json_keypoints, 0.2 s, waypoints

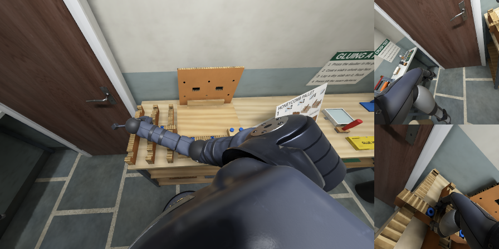R 591 -96 73, 0 -2 -100, 83 -56 1, 24, tips 15 28 124, 24 67 125, 7 68 125, -10 43 56, -22 42 51. L 380 420 257, 0 0 -100, -100 0 0, 96, tips 15 12 123, 21 -106 124, 4 -106 125, -13 -107 122, -28 -104 102. Base. Head -38 55. Camera 107 -44 725, 45 -35 -82, -61 -79 0
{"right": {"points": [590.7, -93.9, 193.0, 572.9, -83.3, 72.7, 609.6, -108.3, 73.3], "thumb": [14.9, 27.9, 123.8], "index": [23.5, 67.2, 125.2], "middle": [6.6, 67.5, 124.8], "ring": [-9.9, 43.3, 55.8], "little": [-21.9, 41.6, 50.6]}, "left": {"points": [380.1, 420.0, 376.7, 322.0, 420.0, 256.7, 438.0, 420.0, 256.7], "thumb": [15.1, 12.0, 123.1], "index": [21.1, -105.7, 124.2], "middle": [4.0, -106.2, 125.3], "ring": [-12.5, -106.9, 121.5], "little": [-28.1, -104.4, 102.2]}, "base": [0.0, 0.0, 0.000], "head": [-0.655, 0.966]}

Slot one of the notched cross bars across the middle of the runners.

{"right": {"points": [590.2, -94.5, 191.9, 582.5, -90.8, 71.8, 599.0, -102.0, 72.0], "thumb": [15.5, 42.0, 119.9], "index": [23.0, 59.9, 123.4], "middle": [6.3, 61.1, 122.8], "ring": [-10.1, 43.5, 55.7], "little": [-21.5, 41.6, 50.6]}, "left": {"points": [379.9, 419.9, 376.8, 321.9, 419.9, 256.8, 437.9, 419.9, 256.8]}}
